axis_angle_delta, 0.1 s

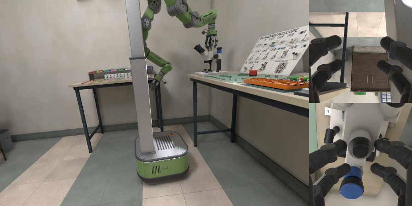R 550 115 1054, 0 0 -100, -13 99 0, 35, tips 18 -25 146, 18 26 146, -18 22 145, -18 -22 146. L -12 205 732, -67 8 -74, -11 -99 0, 50, tips 18 33 147, 18 -33 147, -18 -33 147, -18 33 147. Base. Camera -150 -1167 943, 11 96 -26, 99 -14 -8

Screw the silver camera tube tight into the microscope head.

right position: -0.3 0.8 0.0; rotation: 0.00 0.00 1.00 28.4; gripper: 3.4; thumb: 0.0 0.0 0.0; index: 0.0 -0.1 0.0; middle: 0.0 0.3 0.1; ring: 0.0 -0.2 0.1
left position: 0.0 0.0 0.0; rotation: -0.13 -0.98 0.16 0.1; gripper: 5.0; thumb: 0.0 0.0 0.0; index: 0.0 0.0 0.0; middle: 0.0 0.0 0.0; ring: 0.0 0.0 0.0
base: 0.0 0.0 0.0
